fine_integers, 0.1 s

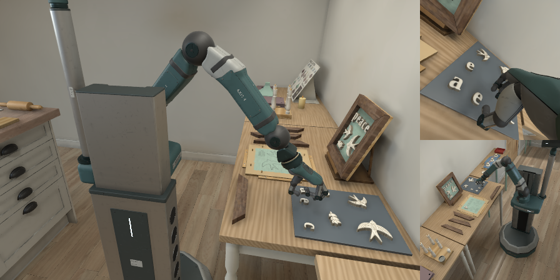R -46 -575 896, 0 0 -100, -20 -98 0, 24, tips 16 20 107, 16 74 108, 6 44 74. Base. Camera -788 -393 1432, 89 17 -42, 19 -98 1
-4580,-57480,89615,-31226,3195,41,2418,1612,1965,10651,1647,7400,10759,604,4366,7393,0,0,0

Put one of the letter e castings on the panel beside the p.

-4049,-57546,89205,-31239,3058,41,2433,1638,2004,10650,1620,7318,10741,606,4379,7387,0,0,-3
